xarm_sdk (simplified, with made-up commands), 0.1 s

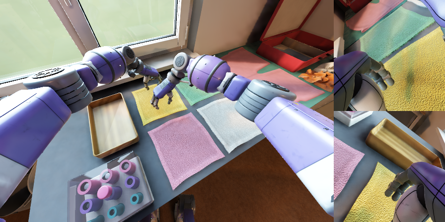R 540 19 42, 0 0 -100, -40 92 0, 51, tips 15 14 125, 23 80 126, 7 80 125, -10 40 66. L 676 78 40, 0 0 -100, -40 92 0, 51, tips 15 -14 125, 24 -80 125, 7 -80 125, -10 -40 66. Base. Head 0 55. Camera 181 0 494, 57 0 -82, 0 -100 0
right.set_servo_cartesian([540.3, 18.6, 41.8, -179.9, 0.0, -156.7])
right.set_gripper_position(455)
right.move_thumb(14.7, 13.7, 124.7)
right.move_index(23.3, 80.0, 125.9)
right.move_middle(6.5, 80.1, 125.2)
right.move_ring(-9.8, 40.2, 65.6)
left.set_servo_cartesian([675.7, 78.3, 40.1, -179.9, -0.3, -156.6])
left.set_gripper_position(451)
left.move_thumb(14.8, -13.6, 124.6)
left.move_index(24.0, -79.5, 125.3)
left.move_middle(6.5, -79.5, 125.2)
left.move_ring(-10.0, -39.8, 65.6)
base.move(0.0, 0.0, 0.0)
head.move(-0.1, 55.0)

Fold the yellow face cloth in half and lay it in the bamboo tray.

right.set_servo_cartesian([541.3, 19.6, 26.8, -179.9, 0.0, -156.6])
right.move_thumb(14.8, 13.5, 124.7)
right.move_index(23.3, 80.2, 125.9)
right.move_middle(6.5, 79.9, 125.2)
right.move_ring(-9.9, 40.6, 65.1)
left.set_servo_cartesian([677.8, 78.3, 25.1, -179.9, -0.1, -156.6])
left.set_gripper_position(452)
left.move_thumb(14.9, -13.7, 124.6)
left.move_index(24.0, -79.6, 125.2)
left.move_middle(6.5, -79.5, 124.6)
left.move_ring(-9.9, -39.8, 65.7)
head.move(-0.3, 55.0)
